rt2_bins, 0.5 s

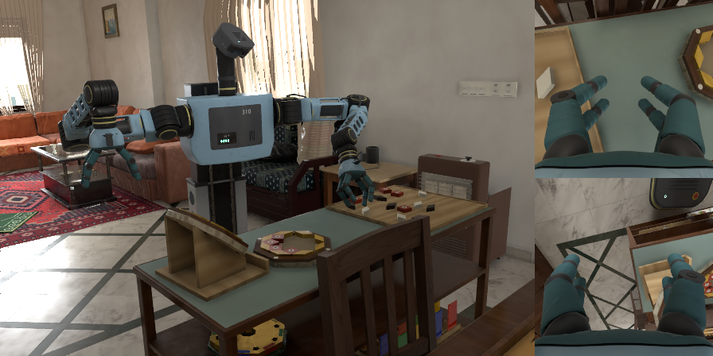R 337 -464 1061, 0 0 -100, 0 100 0, 112, tips 19 -66 131, 19 66 131, -19 66 131, -19 -66 131. L 465 254 910, 59 -17 -79, -11 -98 14, 43, tips 19 30 131, 19 -30 131, -19 -30 131, -19 30 131. Base. Camera 1610 -652 1342, -87 44 -24, 46 89 -4

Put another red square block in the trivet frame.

0 128 128 128 128 128 128 0 128 128 128 128 128 128 128 128 128 128 128 128 79 214 129 136 126 121 156 128 128 128 128 128 128 128 128 128 128 128 128 128 128 128
